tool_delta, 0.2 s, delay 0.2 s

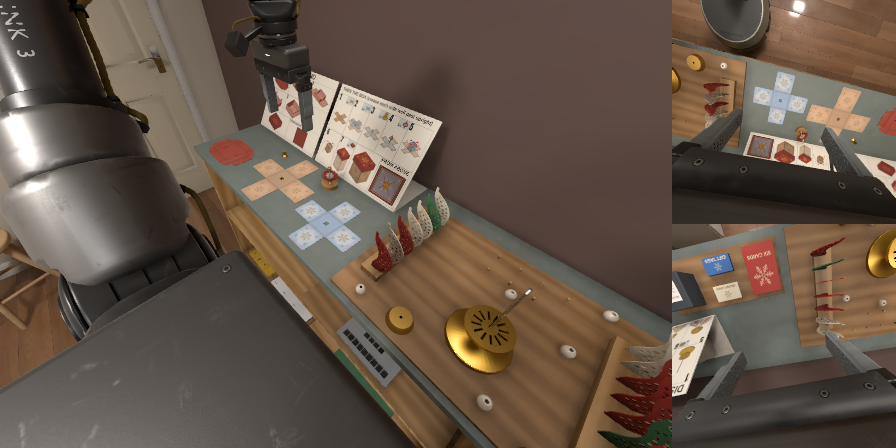R 638 246 -3, 0 100 0, -69 0 72, 110. L -95 222 516, 2 100 0, -66 1 75, 110. Base. Camera 594, 0 72 69, 100 0 0

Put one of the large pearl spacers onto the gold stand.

R500500500 L510512507508495523500 B500500500
